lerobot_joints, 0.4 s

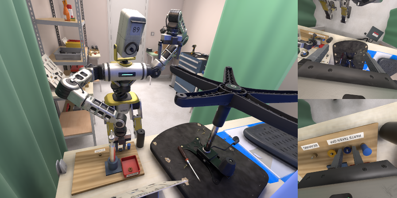R joints 96 24 -124 97 -87 58 -109, 429 -106 39, 0 0 -100, 1 100 0, 30. L joints -3 142 51 96 -27 111 -133, 261 211 533, 0 0 -100, 0 100 0, 110. Torso joints 374. Base. Camera 1002 -207 707, -80 35 -49, 35 93 9
{"right_j1.pos": 96.4, "right_j2.pos": 24.4, "right_j3.pos": -123.9, "right_j4.pos": 97.1, "right_j5.pos": -87.5, "right_j6.pos": 58.5, "right_j7.pos": -109.2, "right_grip.pos": 27, "left_j1.pos": -2.8, "left_j2.pos": 141.7, "left_j3.pos": 51.3, "left_j4.pos": 96.2, "left_j5.pos": -27.2, "left_j6.pos": 111.4, "left_j7.pos": -133.5, "left_grip.pos": 100, "t1.pos": 374.3, "forward.pos": 0.0, "left.pos": 0.0, "turn_left.pos": 0.0}

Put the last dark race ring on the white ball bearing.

{"right_j1.pos": 96.5, "right_j2.pos": 24.4, "right_j3.pos": -123.9, "right_j4.pos": 97.1, "right_j5.pos": -87.5, "right_j6.pos": 58.5, "right_j7.pos": -109.2, "right_grip.pos": 0, "left_j1.pos": -2.8, "left_j2.pos": 141.7, "left_j3.pos": 51.3, "left_j4.pos": 96.2, "left_j5.pos": -27.2, "left_j6.pos": 111.4, "left_j7.pos": -133.5, "left_grip.pos": 100, "t1.pos": 374.3, "forward.pos": -0.1, "left.pos": 0.0, "turn_left.pos": 0.0}
